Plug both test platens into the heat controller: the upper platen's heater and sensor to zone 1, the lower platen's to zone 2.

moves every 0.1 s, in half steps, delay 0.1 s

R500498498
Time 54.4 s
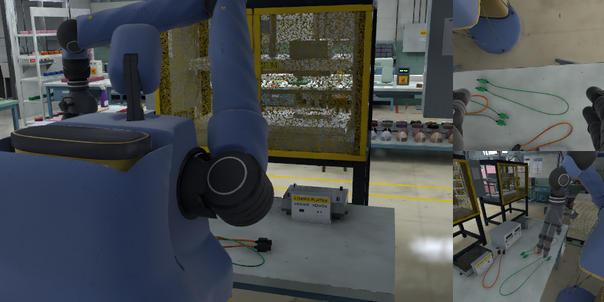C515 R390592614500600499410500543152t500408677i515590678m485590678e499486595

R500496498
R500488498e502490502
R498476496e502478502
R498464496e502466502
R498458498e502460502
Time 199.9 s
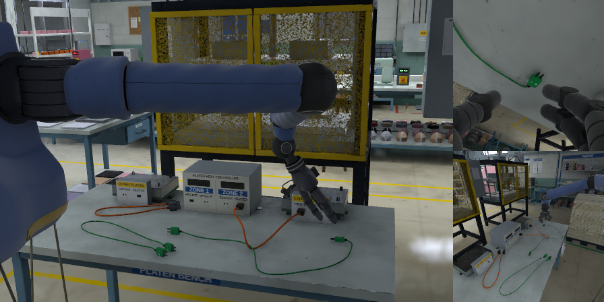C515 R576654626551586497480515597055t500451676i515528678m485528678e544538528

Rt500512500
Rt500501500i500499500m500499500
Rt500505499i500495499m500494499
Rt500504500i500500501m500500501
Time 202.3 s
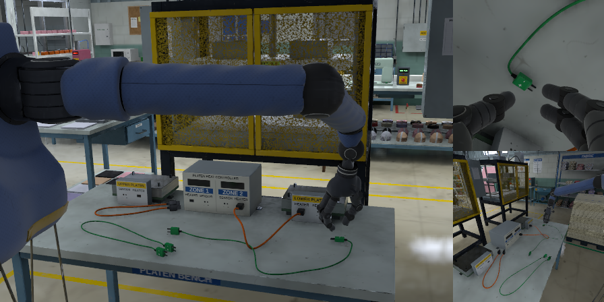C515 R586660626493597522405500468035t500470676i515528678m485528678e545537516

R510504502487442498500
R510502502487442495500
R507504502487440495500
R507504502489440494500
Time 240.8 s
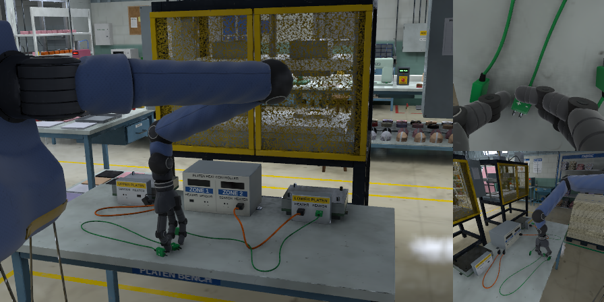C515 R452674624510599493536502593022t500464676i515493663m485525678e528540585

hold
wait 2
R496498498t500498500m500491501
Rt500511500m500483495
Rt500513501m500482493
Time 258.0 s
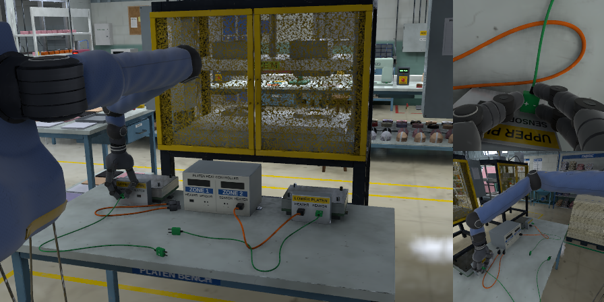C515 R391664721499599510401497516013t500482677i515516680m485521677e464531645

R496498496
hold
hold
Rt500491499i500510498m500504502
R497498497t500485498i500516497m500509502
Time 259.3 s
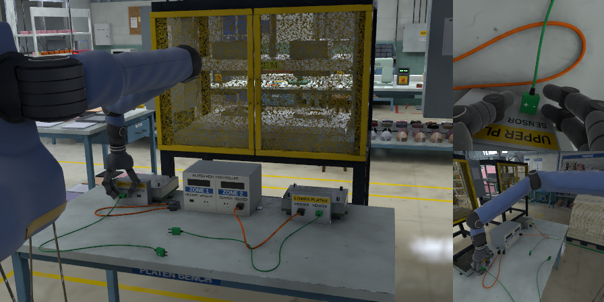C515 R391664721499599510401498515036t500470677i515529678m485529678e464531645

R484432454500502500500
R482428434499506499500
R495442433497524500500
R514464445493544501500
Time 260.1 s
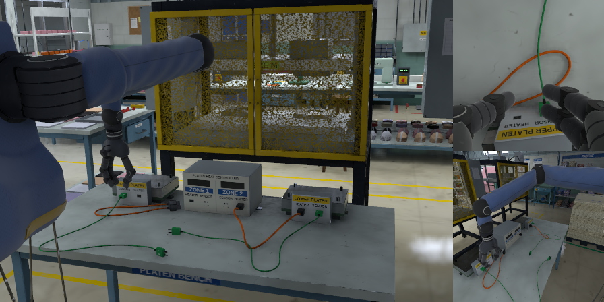C515 R394647704501600507414498551036t500470677i515528678m485528678e475523638

R537500481494556503500e520490486
R539498483496556504500e527498482
R537500484494556505500e533514480
R540504484494556505500
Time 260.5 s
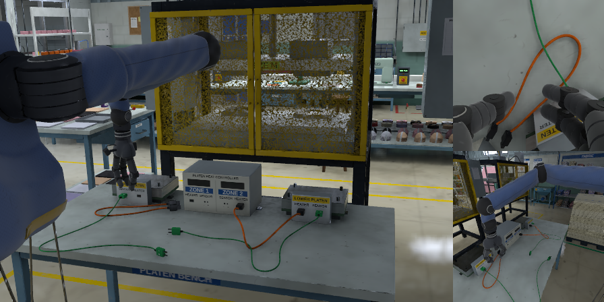C515 R403648701501600502441499581036t500470677i515528678m485528678e480521635

R545504493496556504500
R551506499498556504500
R562510510500556503500
R570512522499556501500e535522476
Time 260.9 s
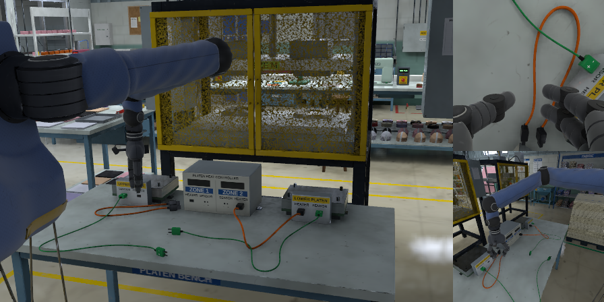C515 R413649699497600500479500598036t500470677i515528678m485528678e489526629

R578516533500556500500
R579522541500554500500
R574528546500546500500
R561532547501536499500
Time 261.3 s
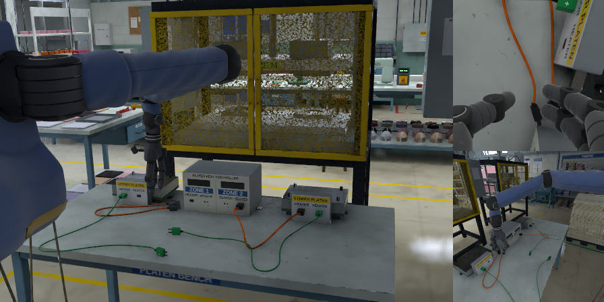C515 R427652705497600500515500599036t500470677i515528678m485528678e495531625

R537534542501520499500
R516532534e478522518
R501518518
R496502507
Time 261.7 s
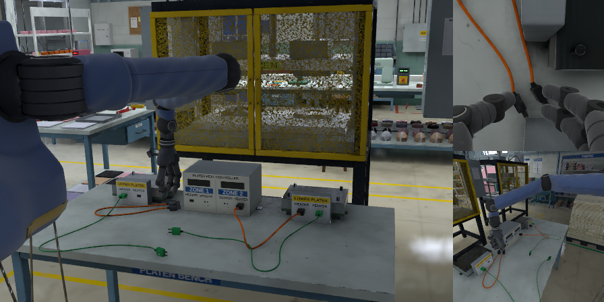C515 R438660714496600500536501593036t500470677i515528678m485528678e493537626

R497496500
hold
R499500499501500499500t500496500i500504500m500504500
R500514508t500495500i500505500m500505500
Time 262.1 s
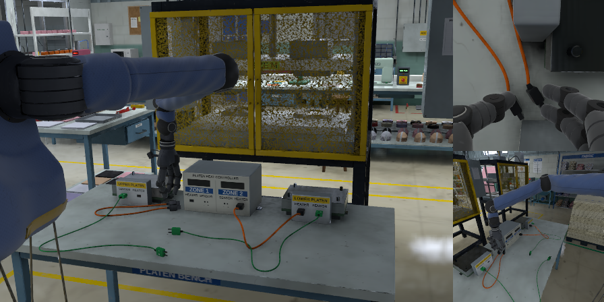C515 R438662716497600501536500593036t500470677i515528678m485528678e493537627

R500528517
R500532514
R498528507
R497526500
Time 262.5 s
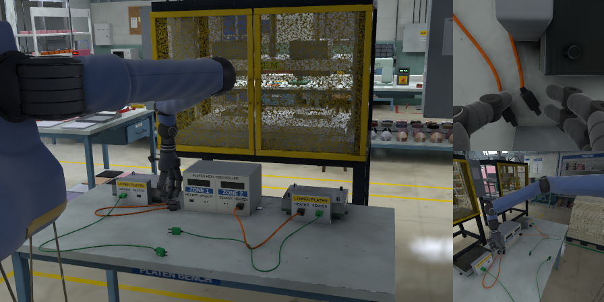C515 R439667719497600501536500593045t500465677i515533678m485533679e490540628

R496524496
R496518487
R494512479
R492506469e512504492
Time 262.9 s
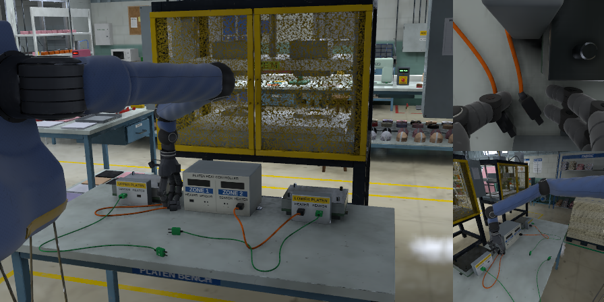C515 R438672718497600501536500593045t500465677i515533678m485533679e490544628

R490500463e514498489
R490498460
R491498459
R490500454
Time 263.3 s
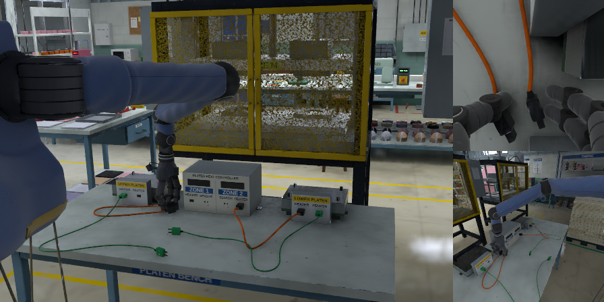C515 R437673711497600501536500593045t500466676i515533678m485533679e494543625

R489498450
R486498447
R486498447e522502479
R486498447t500499500e520500481
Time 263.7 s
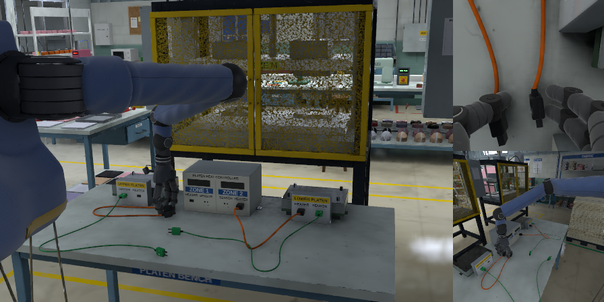C515 R435673701497600502536500593045t500466676i515533678m485533679e499544621

R485498449e517500484
R485498449
R485498449
R483498450
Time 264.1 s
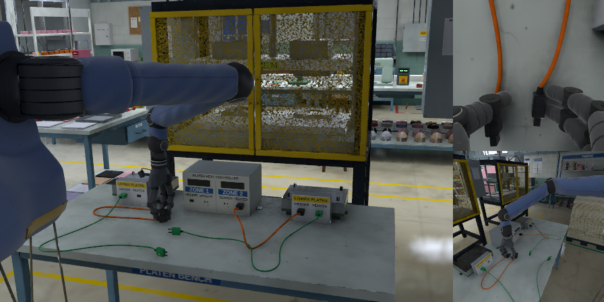C515 R433673690497600502536500593045t500465676i515533678m485533679e503544617

R486498456
R491498473
hold
hold
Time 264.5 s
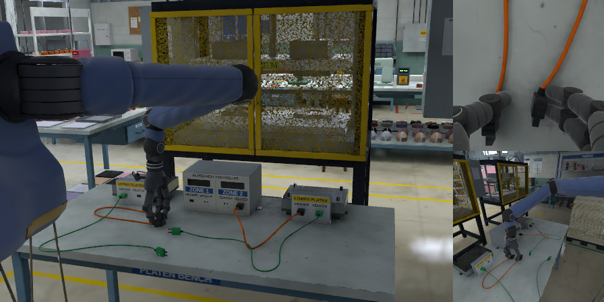C515 R430673682497600502536500593046t500465676i515533678m485533679e506545613

hold
hold
R499472501t500495500i500505500m500504499
R500450508496500501500t500485500i500513500m500513499e498472504
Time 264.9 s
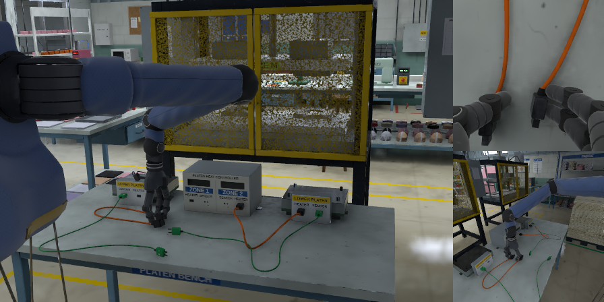C515 R430673682497600501536500593046t500465676i515533678m485533679e506545613

R505452523479502501500t500484500i500514500m500514500e463456540
R510470537458504502500t500490500i500511500e415450582
R511484547449506501500e388470600
R511492547452506501500
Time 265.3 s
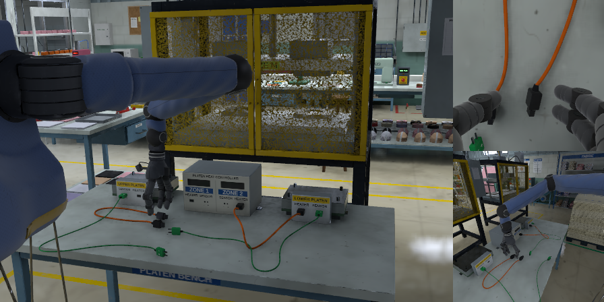C515 R432665686496599487537514592073t500450676i515546678m485546678e499536621

R510498534460506502500e387508582
R508496523470504501500e395496569
R504494513483502500500e425494549
Re463504524
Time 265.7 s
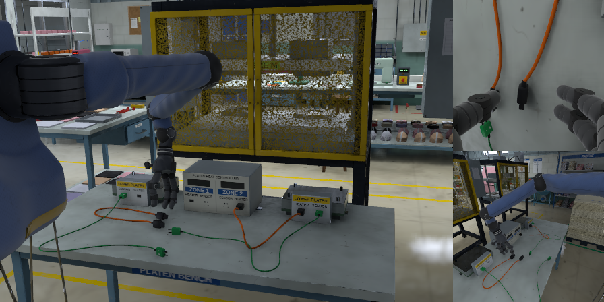C515 R435665693493591459540541582075t500450676i515548678m485548678e478535637

hold
hold
hold
R497498500
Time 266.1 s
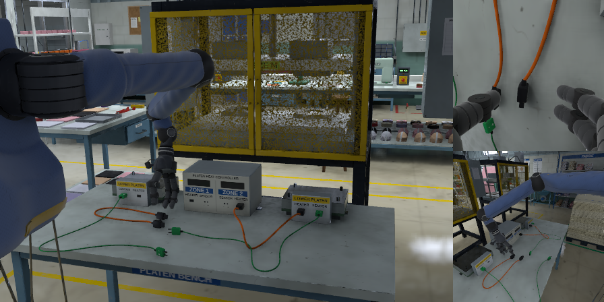C515 R435664694493590456540543581075t500450676i515548678m485548678e474534640

Rt500483500i500486500m500486500
Ri500488501
Rt500485500i500481497m500481497
Ri500481496m500481496
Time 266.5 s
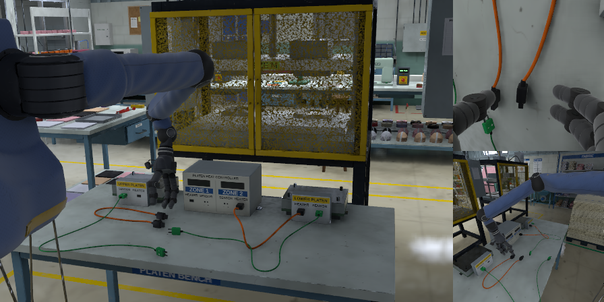C515 R434665694493590456540543581078t500438677i515539678m485539679e474534640

Ri500482495m500482495
Ri500482494m500482494
Ri500483493m500483493
Ri500483492m500483492
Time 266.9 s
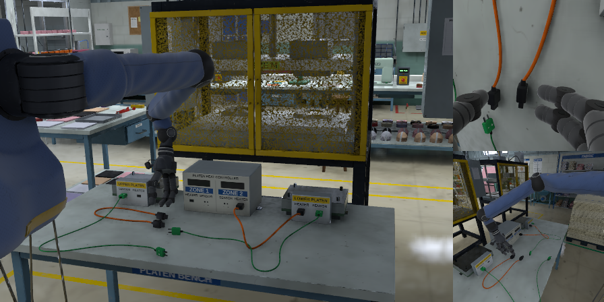C515 R435664694493590456540543581063t500432677i515519673m485517673e474534640

Ri500484491m500484491
Ri500485492m500485491
Ri500487493m500487492
Ri500489495m500490495
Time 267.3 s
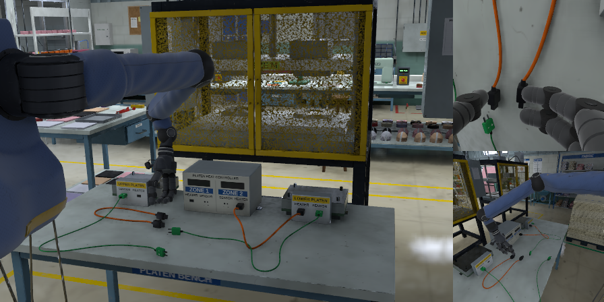C515 R435664694493590456540543581043t500432677i515499663m485498663e474534640

Rm500494497
R497502497500496500500i500496498
R497516494503488497500t500502499e478492515
R496530493507482496500t500503499e477488513
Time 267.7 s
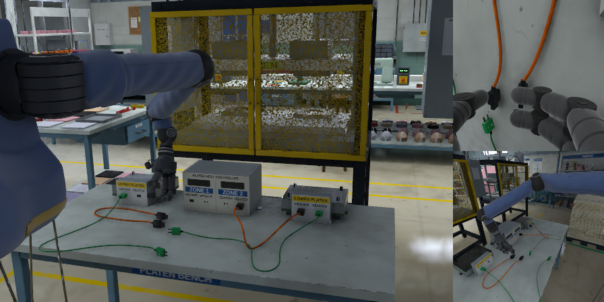C515 R435665694493590456540543581033t500433677i515489658m485488658e474535640

R495534491507480496500e480498511
R496536493506486497500t500502499e487516510
R497538494t500502499e488526508
R500524500503498500500e491522505
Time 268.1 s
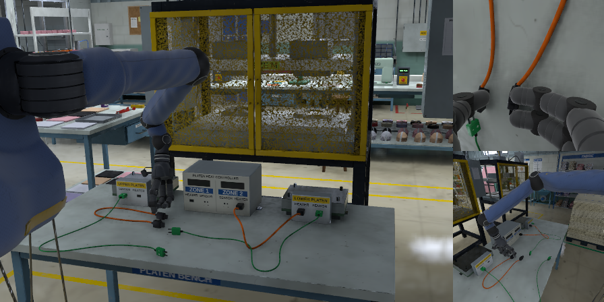C515 R434671693500591459530539587030t500435676i515488658m485488658e470534642

Rt500502499
Rt500503499
Rt500503499
Rt500504499
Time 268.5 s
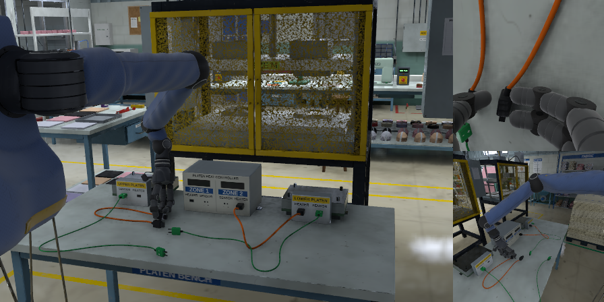C515 R435676693501592460529538588028t500438675i515488658m485488658e470536642

hold
R499500499
R499504499
R497506497
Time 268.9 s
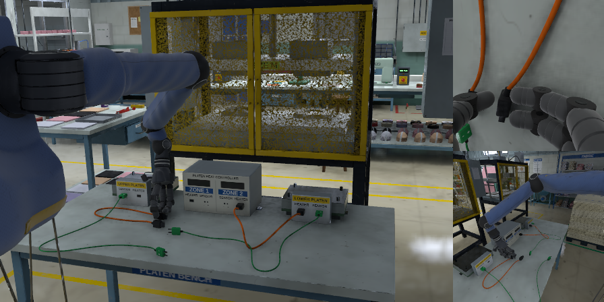C515 R435676693501592460529538588023t500442673i515488658m485488658e470536642

R497506497t500499500
R497506497
R499506499
R499496499
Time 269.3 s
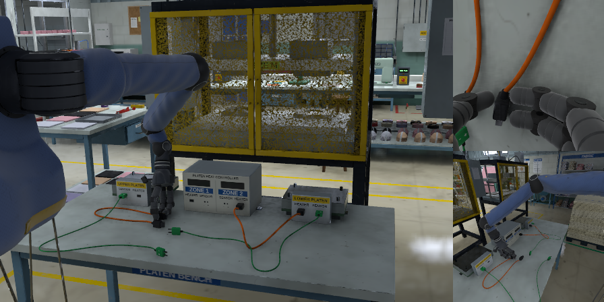C515 R435678693501592460529538588023t500442673i515487657m485488658e470537642

Ri500502501
R497496497i500503502
Ri500501501
hold
hold
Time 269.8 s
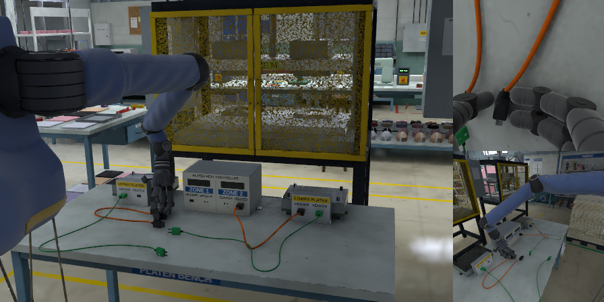C515 R435678693501592460529538588024t500442673i515488658m485488658e470537642

R494496497496500501500
R493494493493500501500
R490496490493500501500
R492496488493500501500
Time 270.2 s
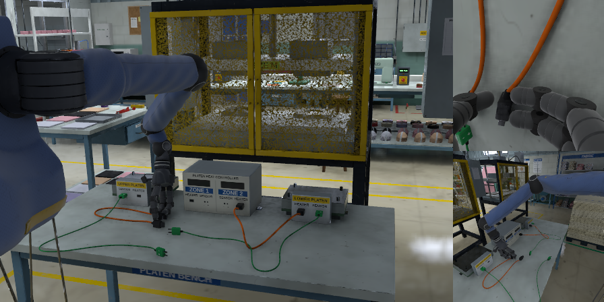C515 R434678692500591458528540587024t500442673i515488658m485488658e469538642

R493498490i500500499
R497496494
hold
hold
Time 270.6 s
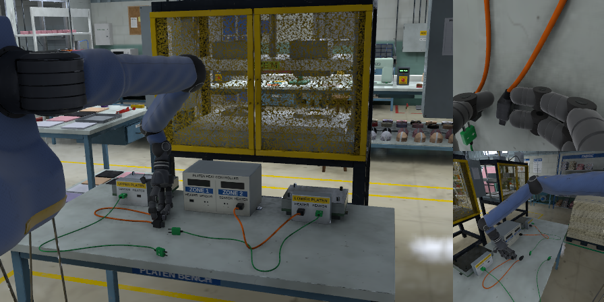C515 R433677690500589455528543586024t500442673i515488658m485488658e467538643

hold
Rt500503499
Rt500517500
Rt500517500
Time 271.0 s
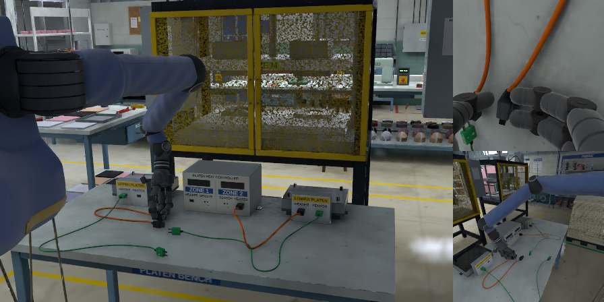C515 R433677690499589455528543586023t500442673i515488657m485488658e467538643

Rt500515499
Rt500510498
Rt500510498
Rt500511498i500499500m500497498
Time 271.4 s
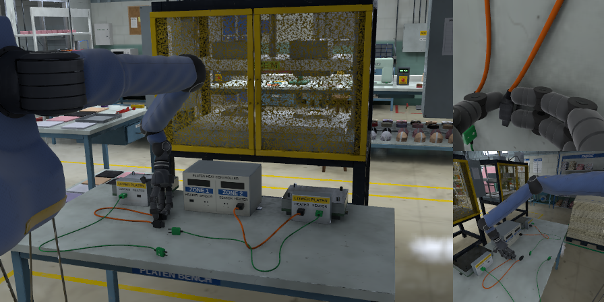C515 R433677690499589455528543586011t500456673i515489658m485490659e467538643

Rt500511498m500494497
Rt500512498m500492495
Rm500490493
hold
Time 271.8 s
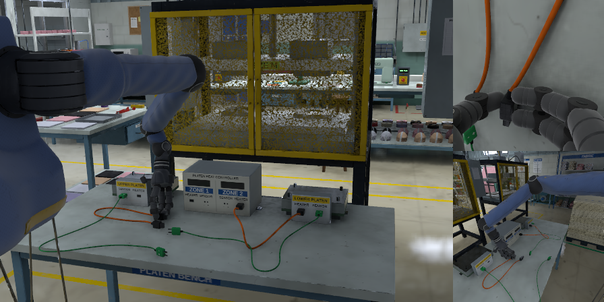C515 R433677690499589455528543586011t500456673i515489658m485490660e467538643

hold
Rt500495497m500496497
Rt500494497m500494495
Rm500493494
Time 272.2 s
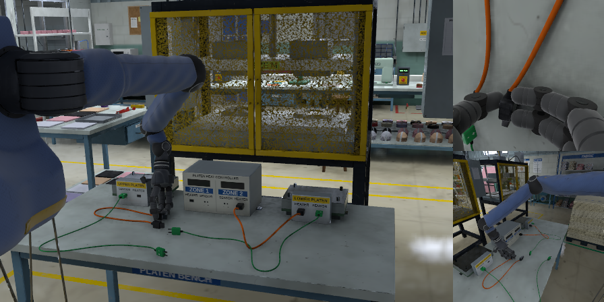C515 R433677690499589455528543586011t500455673i515489658m485490659e467538643

Rm500494495
Rt500498499m500497498
Rt500498498m500501501
hold
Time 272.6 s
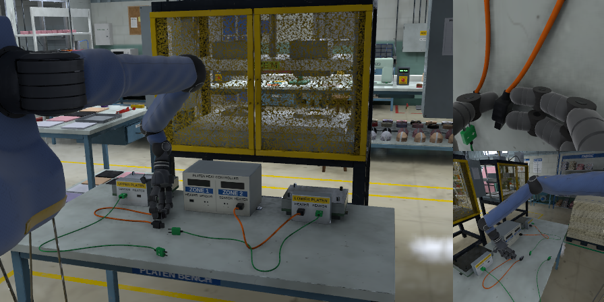C515 R433677690499589455528543586015t500449671i515488658m485484655e467538643

Rt500499498m500506504
Rt500499499m500504503
hold
Rm500500501
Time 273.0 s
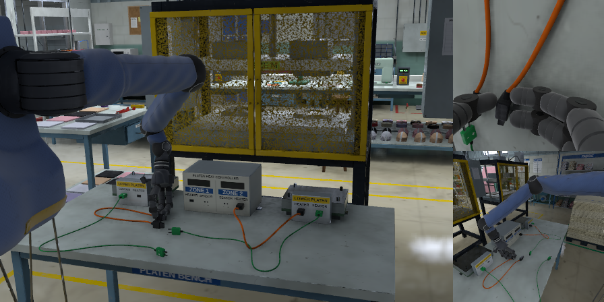C515 R433677690499589455528543586019t500447668i515488658m485489658e467538643

Rm500499500
R497498497
R495498494
R493498490
R495498491
hold
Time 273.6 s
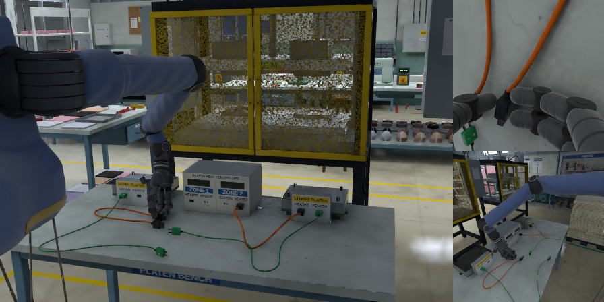C515 R433678690500589455528543586018t500447668i515488658m485488658e468538643

hold
R496488498t500489506i500526514m500526514
R497478497t500489508i500556520m500556520
R497468497t500490507i500553518m500553517e494472503
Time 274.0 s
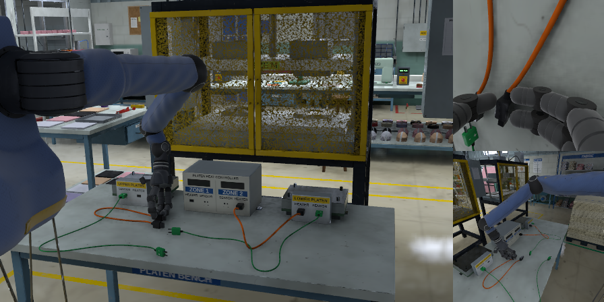C515 R433677689499589455528543586024t500445670i515491660m485491661e468538642

R497468497t500495503e487462510
R497476497t500495501e484472507
R497482497t500498500
R497488497t500508499
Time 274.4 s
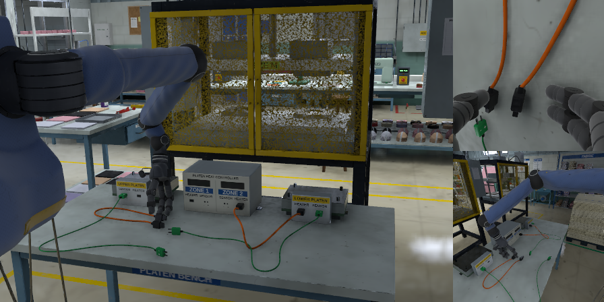C515 R432670689499590456528542586082t500433677i515535677m485540678e468530642

Rt500517500
Rt500517500
Rt500513500
Rt500500499i500501500m500499500
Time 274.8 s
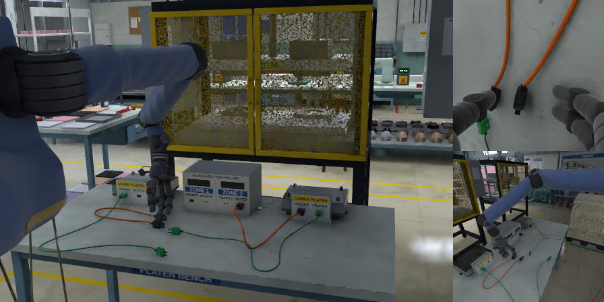C515 R432669689499590455528543586075t500446677i515542678m485544678e469529642

Rt500500499i500488500m500489500
Rt500499500i500490502m500491502
Rm500481496
Rm500482495
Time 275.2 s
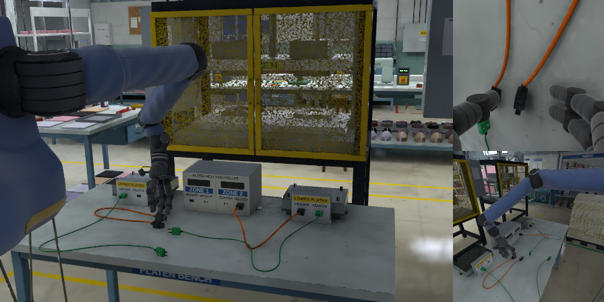C515 R432669689499589455528543586065t500449676i515535678m485537678e469529642

Rm500482495
Rm500483494
Rm500483493
Rm500483492
